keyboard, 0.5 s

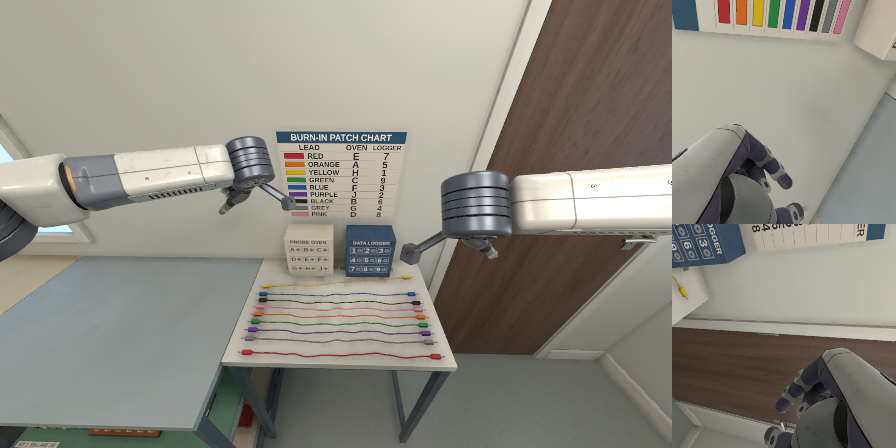R 291 282 332, 71 71 -1, 1 0 100, 7, tips 15 31 124, 16 62 125, 6 44 74, -10 40 67, -22 39 60. L -273 280 488, -71 70 1, -2 0 -100, 7, tips 15 -31 124, 15 -61 125, 6 -44 75, -10 -40 66, -21 -39 59. Base. Head 0 34. Camera 715, 0 56 83, 100 0 0

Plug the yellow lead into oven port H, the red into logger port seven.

R> f13 L> f13
